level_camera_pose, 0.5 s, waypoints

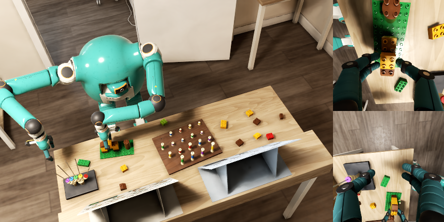R -690 1448 869, 0 100 0, -27 0 96, 60, tips 0 -39 145, 12 38 146, -12 38 147. L -414 1522 961, 0 100 1, 14 1 -99, 34, tips 0 25 145, 12 -26 146, -12 -27 146. Base. Camera 2362, -5 79 61, 100 6 0
R328862467500600500473500596060t500500500i500500500m500500500 L396881490500600501514501401034t500500500i500500500m500500500 B500500500

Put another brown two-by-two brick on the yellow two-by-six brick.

Rt500499500 L399876490500600501514501401049t500511501i500492501m500492501
